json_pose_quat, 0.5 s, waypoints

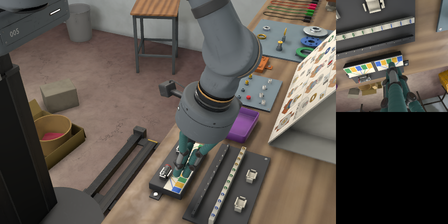R 557 -41 856, -26 0 -97, 48 -87 -13, 6. Camera 760 -522 1391, -35 72 -60, 90 43 -1
{"arm": {"position": [0.557, -0.041, 0.856], "rotation": [0.036, -0.957, -0.257, 0.127], "gripper": 0.006}}

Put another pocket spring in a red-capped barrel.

{"arm": {"position": [0.615, -0.059, 0.836], "rotation": [0.034, -0.958, -0.256, 0.128], "gripper": 0.008}}
